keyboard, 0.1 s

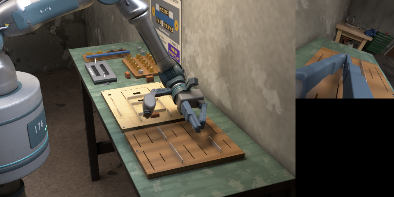R 135 593 1068, 28 30 -91, -95 -5 -31, 1. Base. Camera 651, -1 42 91, 100 3 0

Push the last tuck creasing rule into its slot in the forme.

> a6 r1 w28 x1
